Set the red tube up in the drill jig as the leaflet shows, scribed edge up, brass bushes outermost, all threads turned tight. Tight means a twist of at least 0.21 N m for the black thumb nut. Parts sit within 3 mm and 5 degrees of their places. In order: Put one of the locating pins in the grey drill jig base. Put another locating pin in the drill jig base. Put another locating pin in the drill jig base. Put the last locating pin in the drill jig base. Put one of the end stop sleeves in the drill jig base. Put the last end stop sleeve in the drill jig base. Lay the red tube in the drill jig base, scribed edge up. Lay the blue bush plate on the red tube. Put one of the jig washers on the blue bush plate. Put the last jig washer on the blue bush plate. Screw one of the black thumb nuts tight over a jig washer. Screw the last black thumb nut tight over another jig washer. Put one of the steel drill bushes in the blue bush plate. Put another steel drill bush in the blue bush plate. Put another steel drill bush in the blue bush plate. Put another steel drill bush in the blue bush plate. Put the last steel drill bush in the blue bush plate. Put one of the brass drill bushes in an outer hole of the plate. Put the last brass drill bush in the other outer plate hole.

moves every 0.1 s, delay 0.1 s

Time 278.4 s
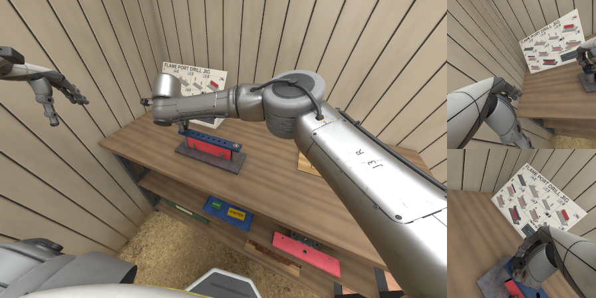C544 R456598388499600498507502600022t515531634i526569635m506570636r488547560e534537319 L386558353500600500511500401104t509510633i525388635m506387635r489387631e351563271

Rt503532487
Rt502523492i498490497m500488495e494497498
R502499498500502499500t500507498i499497499m500496499
Rt500499500i500501500m500501500e491496497
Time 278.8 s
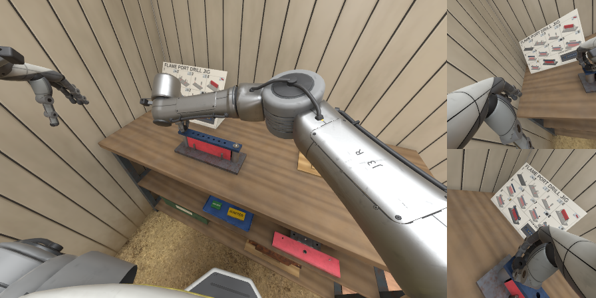C544 R456598388499600498508502600022t515531634i526569635m506570636r488547560e534536319 L386558353500600500511500401104t509510633i525388635m506387635r489387631e351563271

R501499499500501500500
hold
Rt500500499i500501500m500501500
R501498498t500498500i500503500m500503500
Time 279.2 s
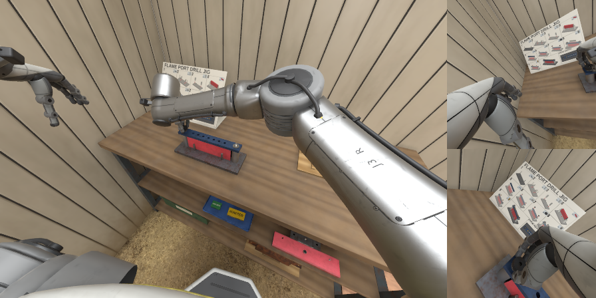C544 R456598388500600498510502600026t515529634i526571635m506571636r488547560e533535318 L386558353500600500511500401104t509510633i525388635m506387635r489387631e351563271

R501496498t499494500i500508500m500507500r500498504
R501494498t498491500i499511500m500509500r500499505
R501490498t499492500m501509500r500499506
R503486498r501499506
